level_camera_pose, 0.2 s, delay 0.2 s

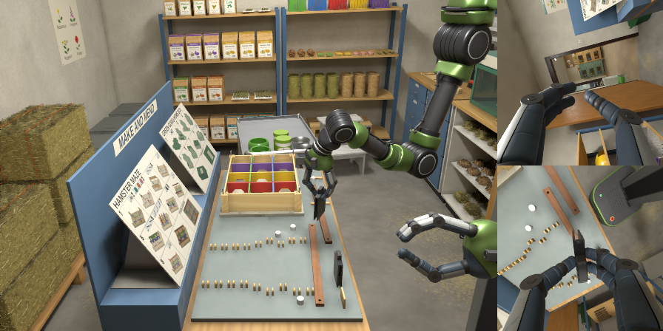R 199 608 1133, 7 100 -4, 87 -8 -48, 8, tips 0 -12 144, 12 13 146, -12 13 146. L 238 389 542, -99 0 16, -5 94 -33, 12, tips 0 15 145, 12 -14 147, -12 -14 147. Base. Camera 1710, -2 40 91, 100 4 0
R550652533507600496587492452008t500500500i500500500m500500500 L559597386401500516495594467012t500500500i500500500m500500500 B500500500

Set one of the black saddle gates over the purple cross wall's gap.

R545652568506600495571493430000t500523487i500480491m500480491 L559597386401501516495594467012t500499500
